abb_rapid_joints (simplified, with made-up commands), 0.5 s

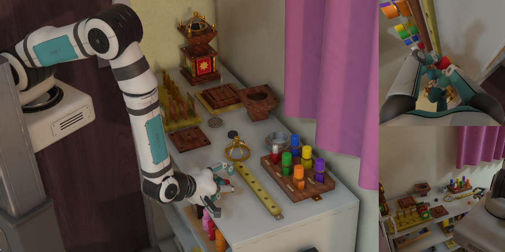R joints 80 58 117 -80 -57 -102, 339 -402 52, 85 -5 -53, -11 96 -26, 21, tips 0 -18 146, -22 7 87, -9 -14 111, -12 18 146, -39 -13 146. Torso joints 766. Base. Camera -594 -1286 1115, 57 61 -55, 69 -72 -8
MoveAbsJ [80.3,58.4,116.7,-80.1,-57.2,-102.3], v10, fine, tool0;
g_MoveTo 21.5;
Set_thumb [0.0,-18.0,145.5];
Set_index [-21.5,7.3,87.1];
Set_middle [-9.4,-14.1,111.3];
Set_ring [-11.8,17.8,146.4];
Set_little [-38.7,-13.0,146.5];
Set_torso [766.1];
Set_base [0.0,0.0,0.0];

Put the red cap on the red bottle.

MoveAbsJ [69.2,56.0,110.4,-78.4,-58.9,-93.1], v300, fine, tool0;
g_MoveTo 17.8;
Set_thumb [0.0,-13.9,143.5];
Set_index [-20.1,6.6,93.4];
Set_middle [-11.5,-16.4,104.8];
Set_ring [-10.4,13.0,144.5];
Set_little [-38.6,-13.0,146.4];
